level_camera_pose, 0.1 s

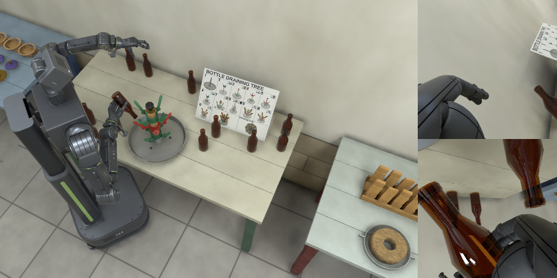R -459 1497 1193, 54 -35 76, -53 56 64, 41, tips 13 12 104, 19 65 105, 3 66 106, -11 68 102, -23 65 92. L -389 1427 1489, 49 87 12, -84 50 -20, 81, tips 13 11 103, 20 -88 105, 6 -90 105, -8 -34 55, -18 -33 50. Base. Camera 1727, -1 84 54, 100 1 0
R385874548554465576447556564041t500500500i500500500m500500500r500500500l500500500 L403857622549587512416550480081t500500500i500500500m500500500r500500500l500500500 B500500500

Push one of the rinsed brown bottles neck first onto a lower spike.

R387876548554464576448557564027t501535489i499480495m500488497r500495499l500498500 Lt500500499i500498499
